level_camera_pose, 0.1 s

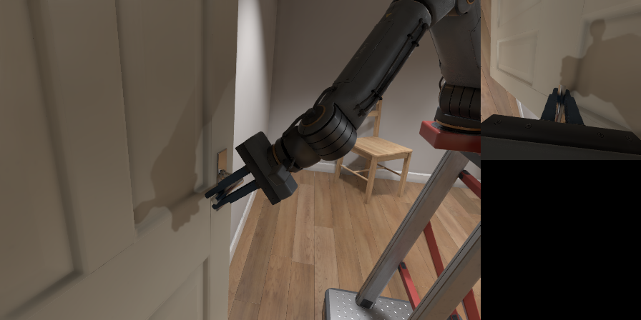R -39 326 618, -70 64 30, -58 -76 28, 16. Camera 1332, 1 36 93, 100 -4 0
R490581405430564530442424528016

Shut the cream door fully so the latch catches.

R490581404429564530443423529000
